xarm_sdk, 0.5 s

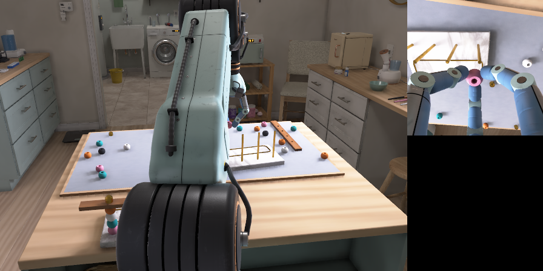R 418 -506 156, 1 -1 -100, 85 53 0, 18, tips 0 -18 146, 14 8 147, -14 8 146. Base. Camera -260 193 516, 69 -61 -38, -67 -74 -1
arm.set_servo_cartesian([418.5, -505.9, 155.7, 179.7, 0.6, 122.3])
arm.set_gripper_position(108)
arm.move_thumb(0.0, -18.0, 145.9)
arm.move_index(14.4, 8.2, 146.8)
arm.move_middle(-14.3, 8.0, 146.4)
base.move(0.0, 0.0, 0.0)

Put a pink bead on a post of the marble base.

arm.set_servo_cartesian([417.5, -497.1, 143.6, 179.8, 0.6, 122.5])
arm.set_gripper_position(18)
arm.move_thumb(0.0, -14.1, 144.2)
arm.move_index(8.2, 5.9, 144.4)
arm.move_middle(-7.5, 4.2, 142.9)
base.move(0.1, 0.1, 0.0)
